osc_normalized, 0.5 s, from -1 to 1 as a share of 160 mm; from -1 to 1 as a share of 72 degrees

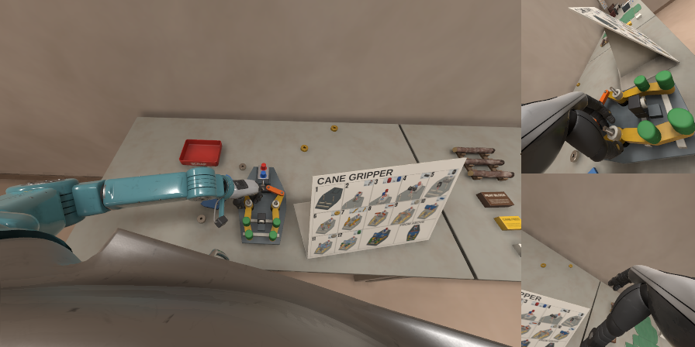R 426 -363 1298, 0 0 -100, 100 0 0, 96, tips 15 -12 123, 21 106 124, 4 106 125. L 351 125 846, 0 0 -100, -74 67 0, 33, tips 15 -23 124, 24 -71 126, 6 -71 125. Base. Head 15 57. Camera 111 18 1427, 52 14 -84, 26 -97 0

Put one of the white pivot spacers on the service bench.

[0.000, 0.000, 0.000, 0.000, 0.000, 0.000, -1.00, 0.000, 0.000, 0.000, 0.000, 0.000, 0.000, 0.000, 0.000, 0.000, -0.001, -0.001, -0.018, 0.000, 0.000, 0.000, 0.50, -0.001, -0.030, 0.000, 0.000, 0.038, 0.000, 0.000, 0.025, 0.000, 0.000, 0.000, 0.000, 0.000, 0.000]
